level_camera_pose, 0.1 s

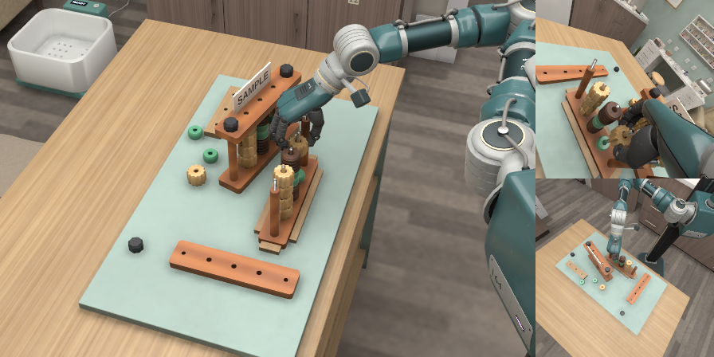R 56 926 986, 0 100 0, -98 0 -20, 32, tips 14 21 124, 24 69 125, 6 68 125, -10 43 55, -22 42 51. Base. Camera 1064, 0 72 69, 100 0 0
R514732497500600500402500480032t500500500i500500500m500500500r500500500l500500500 B500500500

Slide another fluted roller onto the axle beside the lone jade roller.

R514737497500600500402500480018t500511498i499495499m500494498
